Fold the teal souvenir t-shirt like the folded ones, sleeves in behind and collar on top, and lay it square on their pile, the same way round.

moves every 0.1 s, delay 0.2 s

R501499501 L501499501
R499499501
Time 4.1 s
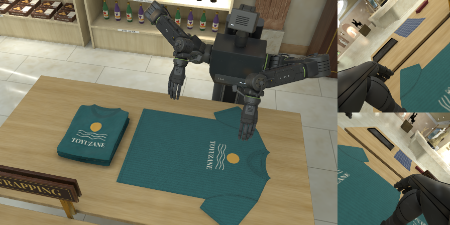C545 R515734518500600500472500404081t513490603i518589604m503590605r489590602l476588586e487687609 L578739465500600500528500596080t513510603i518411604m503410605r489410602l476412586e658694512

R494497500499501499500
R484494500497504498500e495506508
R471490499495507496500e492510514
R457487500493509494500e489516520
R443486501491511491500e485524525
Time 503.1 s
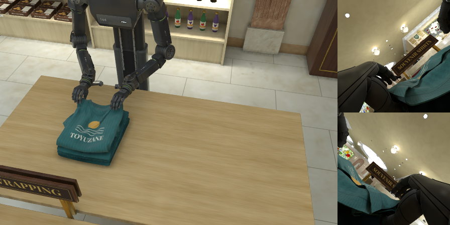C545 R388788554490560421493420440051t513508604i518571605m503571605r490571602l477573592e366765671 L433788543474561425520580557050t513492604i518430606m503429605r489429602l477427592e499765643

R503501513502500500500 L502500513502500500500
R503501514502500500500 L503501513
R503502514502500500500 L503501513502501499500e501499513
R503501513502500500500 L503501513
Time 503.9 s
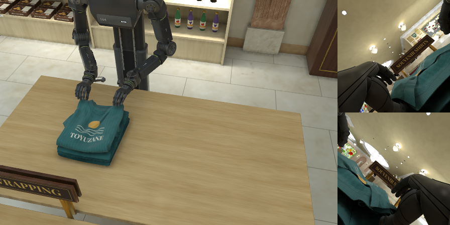C545 R390789563490564423492423437050t513508604i518571605m503571605r490571602l477573592e368765679 L435789552474564428522577560050t513492604i518430606m503429605r489429602l477427592e501764651

R503501513502500500500 L503501513502500499500
R503501513502500499500 L503500513502500499500
R503500513502500499500 L503500513502500499500
R503500513503500500500 L502500513502500499500
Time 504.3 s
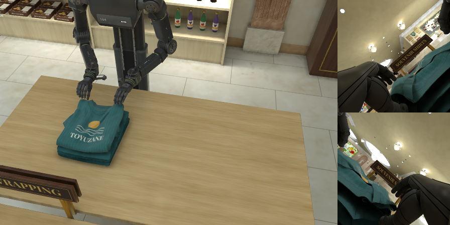C545 R391790567490565425492424435050t513508604i518571605m503571605r490571602l477573592e369764683 L436789556475566429522575562050t513492604i518430606m503429605r489429602l477427592e502764655

R503500513503500500500 L502500513503500499500
R503500512 L502500512
R502500511502500500500 L502500510502500500500
R502500508 L502500509
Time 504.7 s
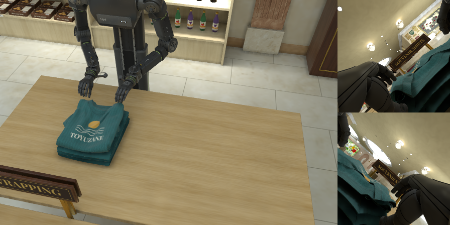C545 R392790571491568427491426433050t513508604i518571605m503571605r490571602l477573592e369763686 L437789560476568431523573564050t513492604i518430606m503429605r489429602l477427592e503763659

R501500506 L501499506501500500500
R501499504501500500500 L501500504
hold
hold
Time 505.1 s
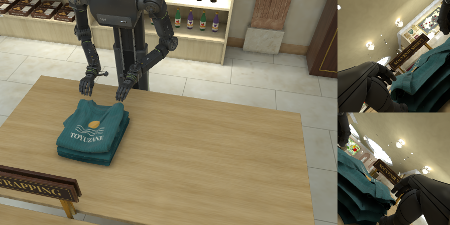C545 R393790574491569428491428432050t513508604i518571605m503571605r490571602l477573592e370763689 L438790563476569432523572565050t513492604i518430606m503429605r489429602l477427592e504762662

hold
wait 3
R500501500
hold
hold
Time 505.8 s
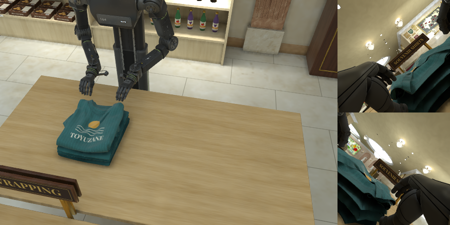C545 R393790574491569429491428431050t513508604i518571605m503571605r490571602l477573592e370762690 L438790563476569432523572565050t513492604i518430606m503429605r489429602l477427592e504762662

hold
R499498501 L500498501501500499500
R498495501501499500500 L501496500502500499500
R497491500503499500500 L502492500503500499500
R496487500504499500500 L502488499504500499500
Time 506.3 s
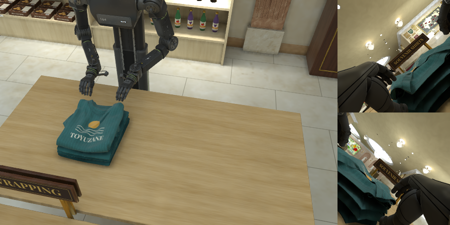C545 R393790574491569429491428431050t513508604i518571605m503571605r490571602l477573592e370763689 L438790563476570432524572566050t513492604i518430606m503429605r489429602l477427592e504762662

R494482500506498499500 L503484498506500498500
R492478500508497499500 L503480498509500498500
R491474499509497499500 L503476497511500497500
R489473498511496500500 L503474497512500496500
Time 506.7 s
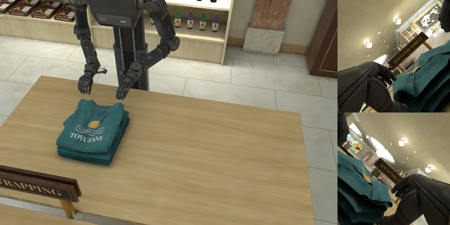C545 R392786574492572431492431428050t513508604i518571605m503571605r490571602l477573592e368762690 L439786563477573435524568569050t513492604i518430606m503429605r489429602l477427592e508761660

R488473498511496500500 L502473496513500496500
R487474498512495500500 L502473496513500496500
R487476498511494500500 L501472495513500496500
R486477497511493500500 L501472493513501496500
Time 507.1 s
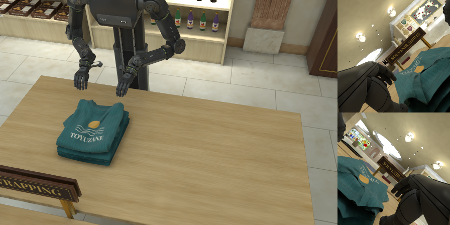C545 R388778574495580440494440420050t513508604i518571605m503571605r490571602l477573592e355760685 L440778562481581445527558577050t513492604i518430606m503429605r489429602l477427592e515760649

R483478494510492501500 L499471489512501496500
R481478491509491501500 L498470485512502496500
R480478488509490501500 L497469481512502496500
R479479486508491501500 L497469479512502496500
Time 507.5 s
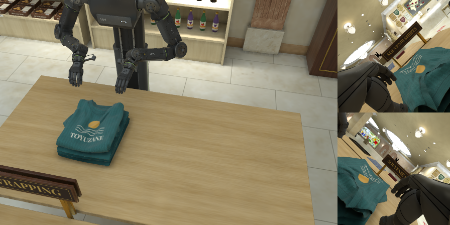C545 R383770573500587450500450413050t513508604i518571605m503571605r490571602l477573592e341755677 L440769559485590458530544584050t513492604i518430606m503429605r489429602l477427592e516759636

R481482486507492501500 L496472480510502497500e488491452
R483486488506493501500 L492475483508503498500e517461430
R486488489505494501500 L497481485507501498500e536437423
R485489488506494501500 L501483484508500497500e537425425
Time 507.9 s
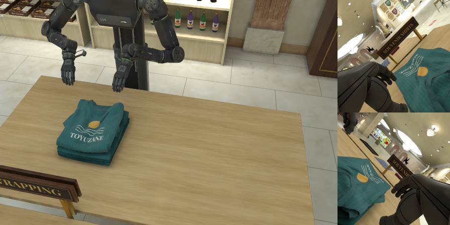C545 R376764569503591459510459409050t513508604i518571605m503571605r490571602l477573592e328746668 L439760553489595471534531589050t513492604i518430606m503429605r489429602l477427592e512757620

R483489485507493501500 L504483479511499497500e524426437
R479489483508492501500 L501480477512500497500e510436449
R477491482508491501500 L499480477512501496500e500446459
R477493483507491501500 L498481480511501496500e496457469
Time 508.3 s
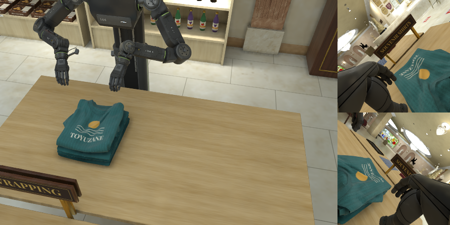C545 R371760565505594466517466408050t513508604i518571605m503571605r490571602l477573592e321738662 L437754548493598480536522591050t513492604i518430606m503429605r489429602l477427592e520736596

R478496483505489501500 L497483483509501498500e494465477
R479497484504488501500 L497486485506502499500e494472483
R479498484502488501500 L498488487505502499500e495478487
R480499484502488501500 L498490488504502499500e494482489
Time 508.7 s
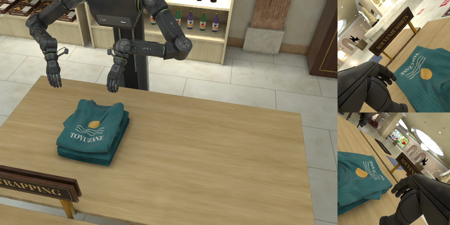C545 R363758559508597475528474408050t513508604i518571605m503571605r490571602l477573592e315730656 L436748541498600492538508592050t513492604i518430606m503429605r489429602l477427592e519720584

R481499485501489501500 L498491489503501499500e494485490
R484499486501490501500 L498493491503501499500e495486492
R487498489501492501500 L499495493502501499500e495488493
R490498492501493501500 L500496495502501499500e497489495
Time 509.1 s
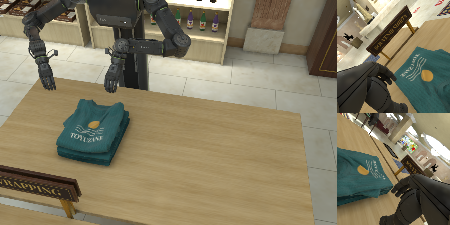C545 R356758554510597480541477412050t513508604i518571605m503571605r490571602l477573592e313725652 L435744536499600498540503592050t513492604i518430606m503429605r489429602l477427592e517713580

R494499495 Le499490496
R496499497501497500500 L501498499
R499499499
hold
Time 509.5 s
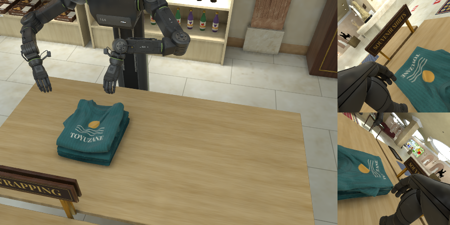C545 R351758551511598482549479415050t513508604i518571605m503571605r490571602l477573592e313724649 L434743534500600500541500591050t513492604i518430606m503429605r489429602l477427592e516709578

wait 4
R501499502
hold
hold
hold
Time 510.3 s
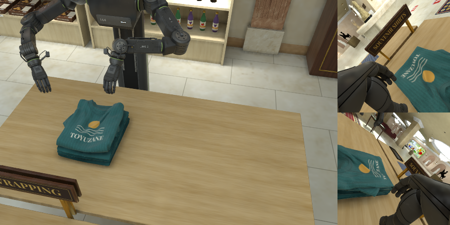C545 R351758550511598483550479416050t513508604i518571605m503571605r490571602l477573592e314724648 L435743534500600500541500591050t513492604i518430606m503429605r489429602l477427592e517708578

hold
Rt511505501i500507500m500503500
Rt533522496i501518498m500517501r499507500l499502500
Rt545543484i503536488m500537496r498525498l497509497
Rt536558468i504541479m500550484r497541488l493518492
Rt505561461i504529482m500540480r497538484l492524485
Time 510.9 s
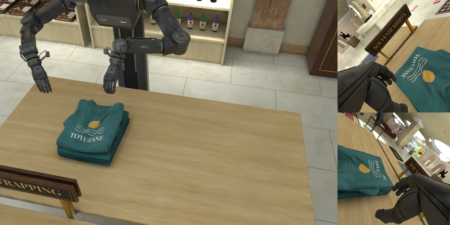C545 R351758550511598483550479416051t534518604i518582604m503580607r489575602l476574592e314724648 L435743534500600500541500591050t513492604i518430606m503429605r489429602l477427592e517709578

Rt490543470r498522487l493521484
Rt487523483i501503496m500508491r499509493
Rt494507495i500503496r499506494
Rt495502500i500503496r499506495l499502497
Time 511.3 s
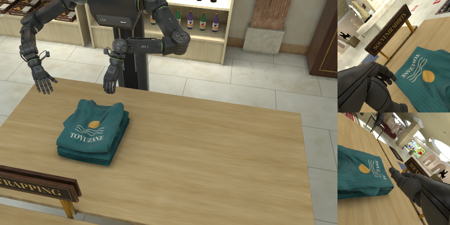C545 R351758550511598483550479416027t554583564i522617585m503627588r486616588l468599576e314724648 L435743534500600500541500591050t513492604i518430606m503429605r489429602l477427592e517709578

R501502500500499500500t496501501
R500505500500497500500m500500501
R500511498500494499500l500501499
R499516496500491498500m501500500
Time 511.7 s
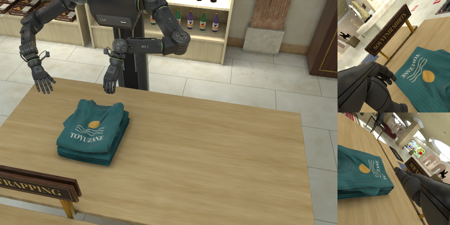C545 R351758550511598483550479416025t547587563i522620581m503628585r485622582l467603572e314724648 L435743534500600500541500591050t513492604i518430606m503429605r489429602l477427592e517709578

R499522493501489497500r500500499
R499526492502487497500
R500528492502485497500r500500499
R500529492501485497500
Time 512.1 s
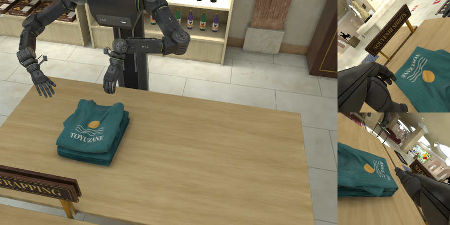C545 R350764548515598485558479422025t547587563i522620581m504628586r485622582l467603571e316726646 L435743534500600500541500591050t513492604i518430606m503429605r489429602l477427592e517709578

R501529492501485497500
R501529493501485497500r500500501
R502528494501486497500
R503528494501489497500
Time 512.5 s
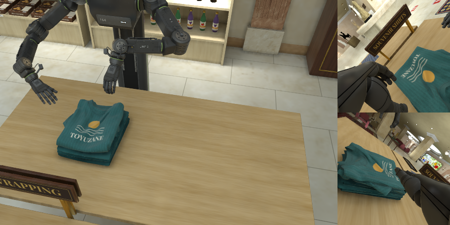C545 R350774545522597490570477433025t547587563i522620581m504629585r485622581l467603571e321731639 L435743534500600500541500591050t513492604i518430606m503429605r489429602l477427592e517709578

R505527494501493499500
R507528494
R509527494
R511527494
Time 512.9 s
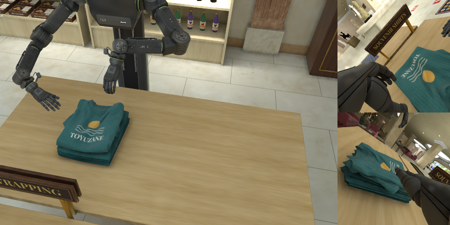C545 R351784543526596494577476441025t547587563i522620581m504629585r485622582l467603571e329734630 L435743534500600500541500591050t513492604i518430606m503429605r489429602l477427592e517708578

R512525494
R512522494
R510516496499500500500
R507511498
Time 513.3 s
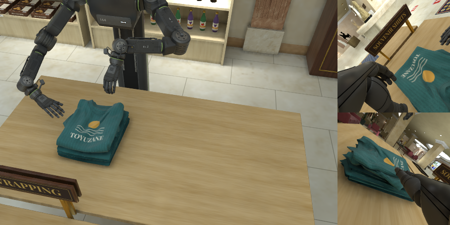C545 R355794541526597494578476442025t547587563i522620581m504629585r485622582l467603571e335737625 L435743534500600500541500591050t513492604i518430606m503429605r489429602l477427592e517708578

R504505499
hold
hold
hold
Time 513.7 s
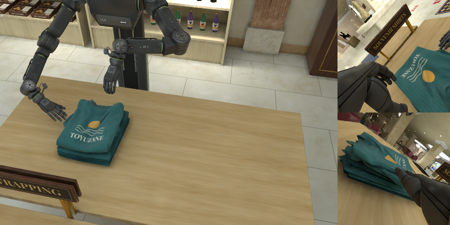C545 R357797539526596494578475442025t547587563i522620581m504629585r485622582l467603571e339738622 L435743534500600500541500591050t513492604i518430606m503429605r489429602l477427592e517708578

R500500502
R500501502
R499503502
R499504502
R499505501
R500506501501500500500
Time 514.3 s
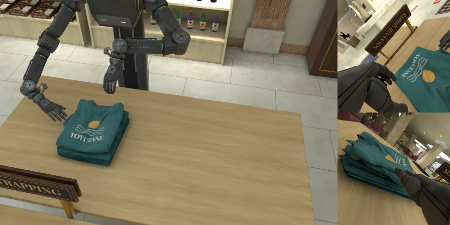C545 R356798539526596494578476442025t547587563i522620581m504629585r485622582l467603571e339738622 L435743534500600500541500591050t513492604i518430606m503429605r489429602l477427592e517708578

R500506501
R500506502
R500506502
R500506502
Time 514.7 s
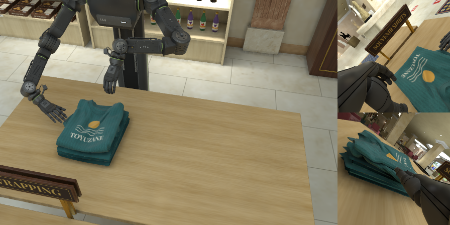C545 R356800539526596494578476442025t547587563i522620581m504629585r485622582l467603571e341738620 L435743534500600500541500591050t513492604i518430606m503429605r489429602l477427592e517708578

R502505501
R504505500
R506504500
R507502500
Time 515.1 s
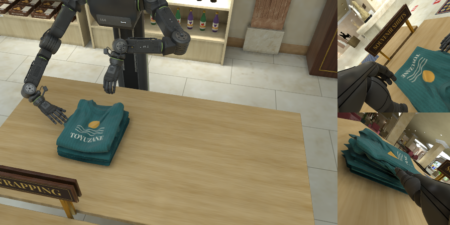C545 R356803539526596495578476442025t547587563i522620581m504629585r485622582l467603571e343737619 L435743534500600500541500591050t513492604i518430606m503429605r489429602l477427592e517708578

R507500501
R507499501
R507499501
R507499500
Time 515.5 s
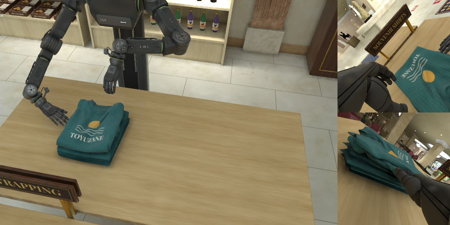C545 R358804539526596495578476442025t547587563i522620581m504629585r485622582l467603571e345738618 L435743534500600500541500591050t513492604i518430606m503429605r489429602l477427592e517708578

R506499500
hold
Rm499500500
hold
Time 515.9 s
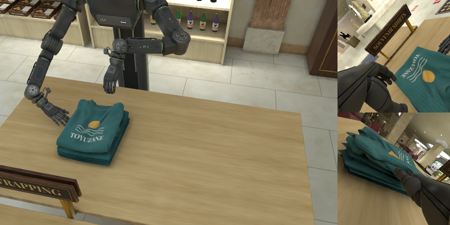C545 R360804538526596495578476442025t547587563i522620581m504628585r485622582l467603571e345738618 L435743534500600500541500591050t513492604i518430606m503429605r489429602l477427592e517708578

hold
R501499502
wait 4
Rm501501500
hold
hold
R502498501m500499501
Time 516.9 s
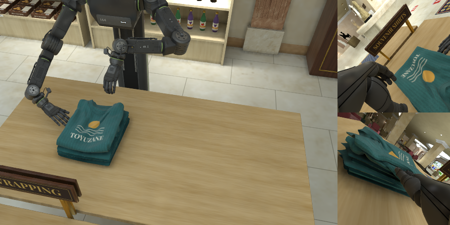C545 R360804538526596494578476442025t547587563i522620581m503629585r485622582l467603571e345738618 L435743534500600500541500591050t513492604i518430606m503429605r489429602l477427592e517708578

Rm501500500
R504499501m500501500
R505499501m500500501
R507499501m499500500
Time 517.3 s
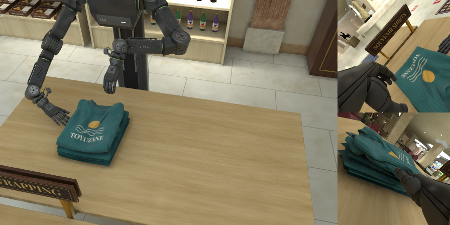C545 R361804538526596494578476442025t547587563i522620581m504629586r485622582l467603571e345738618 L435743534500600500541500591050t513492604i518430606m503429605r489429602l477427592e517708578

R507498501m500501499
R508498501m500500499
R508498500m500500499
R508498500m500499500
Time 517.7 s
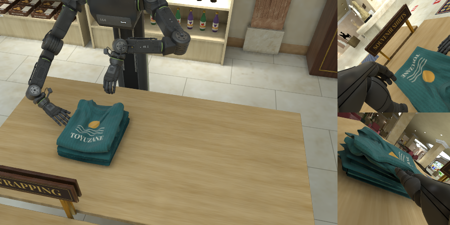C545 R362804538526596494578476442025t547587563i522620581m503630585r485622582l467603571e346739618 L435743534500600500541500591050t513492604i518430606m503429605r489429602l477427592e517708578

R508499500m501499501
R508499500
R508498500
R508498500
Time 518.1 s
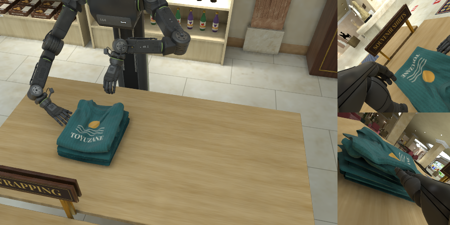C545 R365804537526596494578476442025t547587563i522620581m503629585r485622582l467603571e346739618 L435743534500600500541500591050t513492604i518430606m503429605r489429602l477427592e517708578

R508498500
R508498500m500500501e502497497
R508498500
R507498501
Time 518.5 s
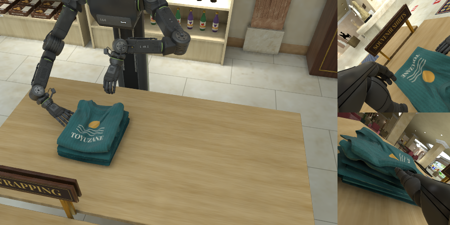C545 R367804536526596494578476442025t547587563i522620581m504629586r485622582l467603571e347740618 L435743534500600500541500591050t513492604i518430606m503429605r489429602l477427592e517708578

R507498501m500500499
R505499501m500502498
R504499501
Rm500502498
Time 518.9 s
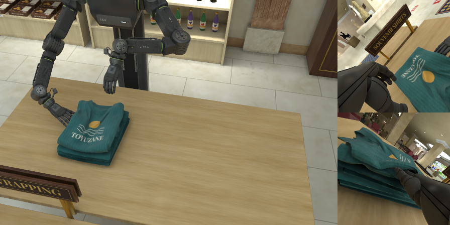C545 R370803536526596494578476442025t547587563i522620581m504629587r485622582l467603571e347739618 L435743534500600500541500591050t513492604i518430606m503429605r489429602l477427592e517708578

Rm500502497
Rm500502497
Rm500501498
Rm500499500
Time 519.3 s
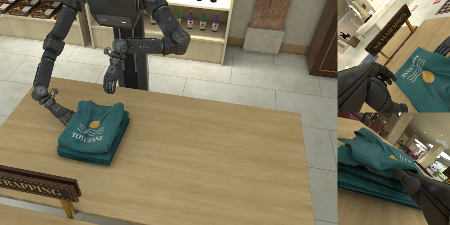C545 R370803536526596494578476442025t547587563i522620581m504629585r485622582l467603571e347739618 L435743534500600500541500591050t513492604i518430606m503429605r489429602l477427592e517708578

hold
hold
R500498501m500500501
R500497501m500499501
R500495501m500500501
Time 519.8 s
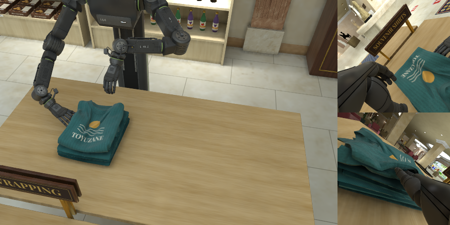C545 R371803536526596494578476442025t547587563i522620581m503629584r485622582l467603571e347739618 L435743534500600500541500591050t513492604i518430606m503429605r489429602l477427592e517708578

R500494501
R500493501
R500493501499499500500
R499493502
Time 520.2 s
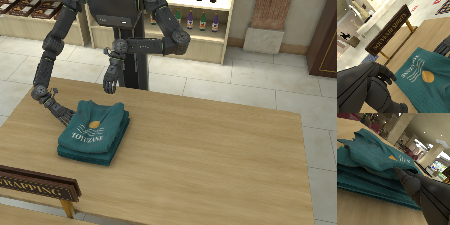C545 R370802535526597495578476442025t547587563i522620581m503629585r485622582l467603571e346739618 L435743534500600500541500591050t513492604i518430606m503429605r489429602l477427592e517708578

R497494502
R495495502
R492497503
R491498503
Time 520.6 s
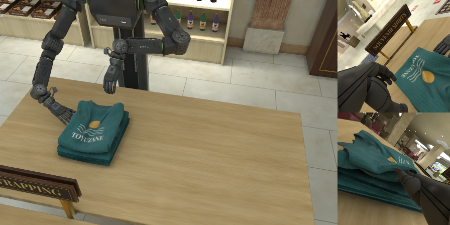C545 R370801536526596494578476442025t547587563i522620581m503629586r485622582l467603571e345739619 L435743534500600500541500591050t513492604i518430606m503429605r489429602l477427592e517708578

R490498504
R490498504
R490498504
R491499504
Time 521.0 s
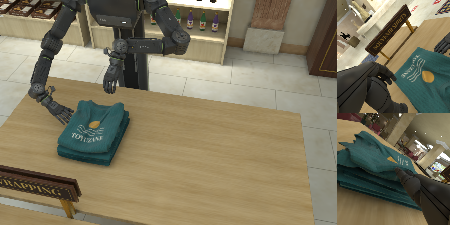C545 R367800536526596494578476442025t547587563i522620581m503629585r485622582l467603571e344739619 L435743534500600500541500591050t513492604i518430606m503429605r489429602l477427592e517708578

R491499503
R491499503
R490498503
R490498504
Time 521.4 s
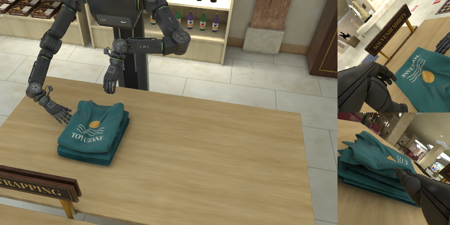C545 R364800537526596494578476442025t547587563i522620581m503629585r485622582l467603571e343738620 L435743534500600500541500591050t513492604i518430606m503429605r489429602l477427592e517708578

R491499504
R491499504
R491499504
R491498504
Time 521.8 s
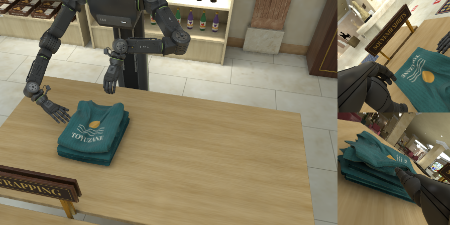C545 R360800538526596494578476442025t547587563i522620581m503629585r485622582l467603571e342738620 L435743534500600500541500591050t513492604i518430606m503429605r489429602l477427592e517708578

R492498504
R492498504
R491498504
R491498505
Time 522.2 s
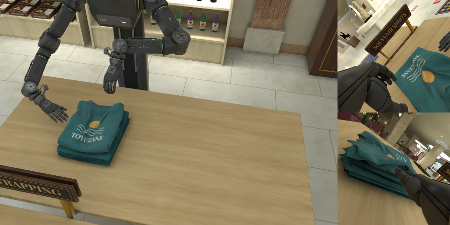C545 R357800539526596494578476442025t547587563i522620581m503629585r485622582l467603571e341737621 L435743534500600500541500591050t513492604i518430606m503429605r489429602l477427592e517708578

R491497505
R492497506
R492497506
R493497506
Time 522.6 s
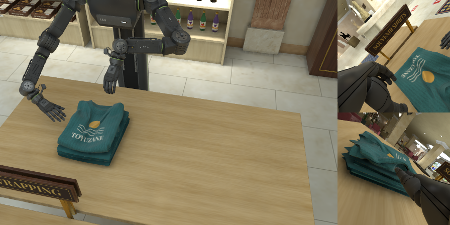C545 R354799540526596494578476442025t547587563i522620581m503629585r485622582l467603571e339737621 L435743534500600500541500591050t513492604i518430606m503429605r489429602l477427592e517708578

R493497505
R494497505
R495497504
R496497504
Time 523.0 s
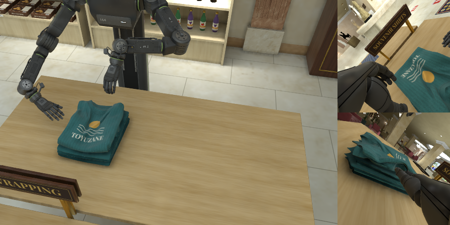C545 R352798542526596494578476442025t547587563i522620581m503629585r485622582l467603571e338737623 L435743534500600500541500591050t513492604i518430606m503429605r489429602l477427592e517708578

R497497503
R498498503
hold
hold
